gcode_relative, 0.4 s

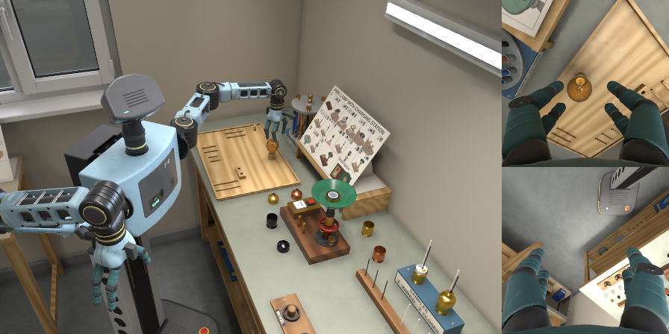R 271 -388 424, 0 0 -100, 0 100 0, 112, tips 19 -66 131, 19 66 131, -19 66 131, -19 -66 131. L 254 710 160, 0 -1 -100, -19 -98 1, 60, tips 19 38 131, 19 -38 131, -19 -38 131, -19 38 131. Base. Camera 754 -841 1175, -30 75 -59, 93 37 0

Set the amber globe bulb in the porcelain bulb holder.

T1 G91 G1 X-0.1 Y0.3 Z0.1
T2 G91 G1 X-9.9 Y11.9 Z-13.2 A0.3 B-0.1 C0.9 S59.6
